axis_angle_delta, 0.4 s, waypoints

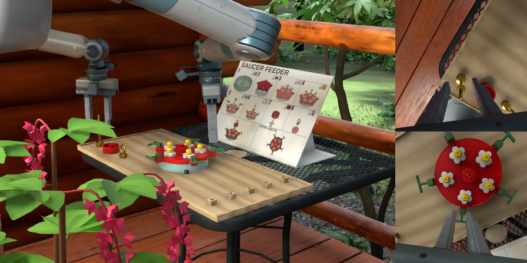R 598 -279 827, 3 -5 -100, 85 53 0, 22. L 571 131 803, -1 0 -100, 31 -95 0, 49. Camera -816 -1031 1292, 84 48 -27, 50 -87 0

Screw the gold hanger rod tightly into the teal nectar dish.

right position: -5.5 -6.7 3.5; rotation: 0.75 0.64 -0.16 0.5
left position: 0.0 0.0 -4.6; rotation: 0.09 -0.59 -0.80 0.8
